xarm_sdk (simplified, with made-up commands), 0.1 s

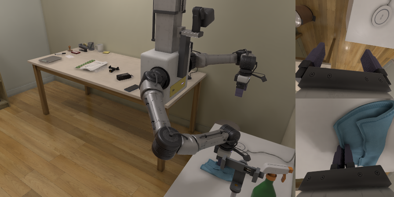R 464 -230 66, 0 -1 -100, 4 -100 1, 6. L 419 146 299, 0 0 -100, 0 -100 0, 94. Base. Camera 597 -1125 840, -48 75 -46, 84 55 2
right.set_servo_cartesian([463.9, -230.0, 65.9, 179.5, 0.1, 2.3])
right.set_gripper_position(51)
left.set_servo_cartesian([418.9, 146.1, 298.9, 180.0, 0.0, 0.0])
left.set_gripper_position(850)
base.move(0.0, 0.0, 0.0)

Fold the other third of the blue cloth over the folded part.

right.set_servo_cartesian([464.2, -244.3, 86.9, 183.5, -0.2, 2.3])
right.set_gripper_position(6)
left.set_servo_cartesian([418.7, 145.8, 299.0, 180.0, 0.0, 0.0])
